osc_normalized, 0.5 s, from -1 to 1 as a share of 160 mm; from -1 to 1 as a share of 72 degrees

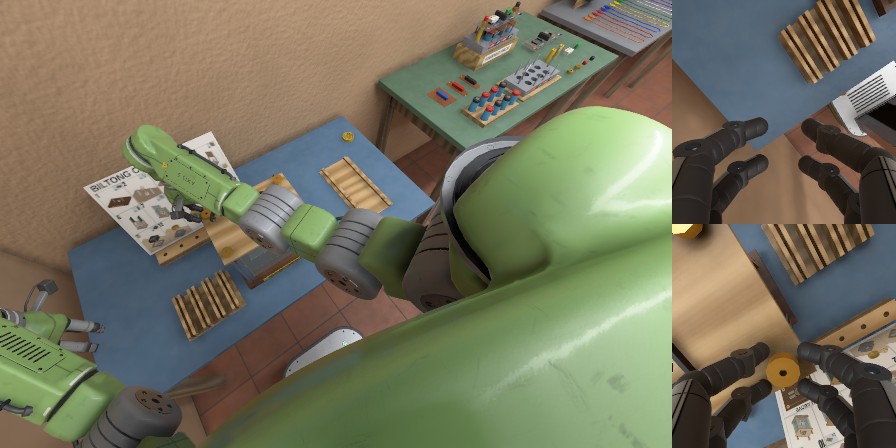R 614 60 1021, 0 0 -100, 48 88 0, 23, tips 19 -19 147, 18 19 146, -18 20 146, -18 -19 147. L 431 385 1058, 0 0 -100, -58 -81 0, 28, tips 19 22 147, 18 -22 146, -18 -22 147, -18 21 146. Base. Camera 88 -34 1671, 39 -27 -88, -56 -83 0

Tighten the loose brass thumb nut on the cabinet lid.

[-0.004, -0.092, 0.182, 0.000, -0.001, 0.133, 0.68, 0.002, 0.006, 0.000, 0.000, -0.007, 0.000, 0.000, -0.011, 0.001, 0.000, 0.008, 0.001, 0.000, 0.000, 0.000, 0.000, 0.000, 0.000, 0.56, 0.000, 0.000, 0.000, 0.000, 0.000, 0.000, 0.000, 0.000, 0.000, 0.000, 0.000, 0.000, 0.000, 0.000, 0.000]
